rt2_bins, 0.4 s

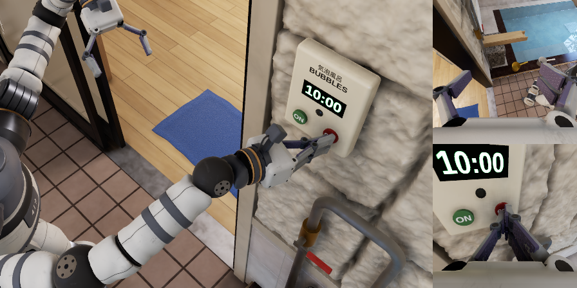R 729 -37 1190, 89 42 -18, 43 -90 0, 0. L 322 246 1132, 40 -65 -65, -85 -53 1, 120. Camera 527 -534 1854, 1 60 -80, 100 -2 -1

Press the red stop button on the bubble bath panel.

0 103 126 128 128 128 128 255 128 128 128 128 128 128 0
